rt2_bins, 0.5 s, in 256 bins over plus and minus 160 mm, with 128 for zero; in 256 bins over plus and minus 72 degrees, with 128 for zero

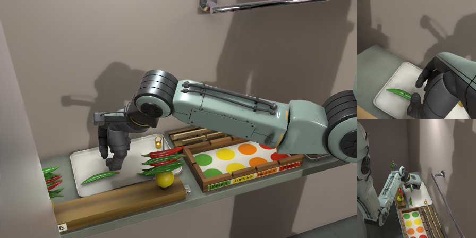R 633 178 737, 10 26 -96, 84 -53 -6, 6, tips 22 38 129, 24 74 131, 8 52 89, -13 48 80. Camera 167 623 1296, 43 -70 -57, -85 -53 1

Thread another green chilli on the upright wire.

0 133 135 115 128 128 128 242 128 128 128 128 128 128 128 128 128 128 128 128
